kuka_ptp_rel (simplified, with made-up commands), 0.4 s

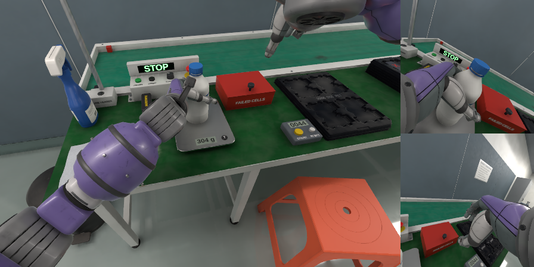R joints 156 56 -108 128 47 -98 118, 560 -258 278, 49 -7 -87, 58 -71 39, 50, tips 15 14 124, 24 79 125, 6 79 125, -10 40 66. L joints 80 10 -55 91 -1 -53 116, 658 -119 107, 41 -79 -45, -89 -45 -4, 93, tips 15 7 124, 21 -101 125, 4 -100 125, -13 -102 121. Torso joints 297. Camera 198 -17 428, 67 -15 -73, -21 -98 0

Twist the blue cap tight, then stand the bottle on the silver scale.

R: PTP_REL {A1 0.06, A2 0.02, A3 0.04, A4 -0.01, A5 0.05, A6 -0.02, A7 -0.05}
L: PTP_REL {A1 -2.33, A2 7.06, A3 1.49, A4 9.97, A5 2.84, A6 -2.90, A7 -0.80}
L: GRIP(93.0)
